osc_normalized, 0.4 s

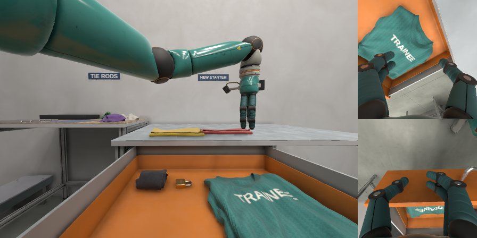R 395 -188 102, 15 13 -98, -61 79 1, 36, tips 0 -27 145, 12 26 146, -12 26 147. L 641 85 248, 10 -1 -99, 99 1 10, 94, tips 0 56 146, 12 -55 146, -12 -55 147. Base. Head 34 3. Camera 164 52 276, 82 57 -5, 57 -82 0

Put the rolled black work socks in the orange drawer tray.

[0.052, 0.042, 0.001, 0.000, 0.000, 0.000, 0.43, 0.000, 0.000, 0.000, 0.000, 0.000, 0.000, 0.000, 0.000, 0.000, 0.000, 0.000, 0.000, 0.000, 0.000, 0.000, -0.02, 0.000, -0.034, 0.000, 0.000, 0.065, 0.000, 0.000, 0.079, 0.000, 0.000, 0.000, 0.000, 0.000, 0.000]
